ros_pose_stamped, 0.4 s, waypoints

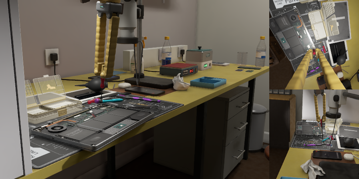R 867 -160 135, 14 -1 -99, 95 -26 14, 12. Camera 305 569 274, 51 -84 -22, -86 -52 0
pose: {position: {x: 0.8668, y: -0.1599, z: 0.1345}, orientation: {x: 0.794, y: 0.604, z: 0.051, w: 0.048}}
gripper: {position: 0.0118}

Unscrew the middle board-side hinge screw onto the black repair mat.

pose: {position: {x: 0.8668, y: -0.1599, z: 0.1345}, orientation: {x: 0.956, y: 0.285, z: 0.062, w: 0.027}}
gripper: {position: 0.0001}
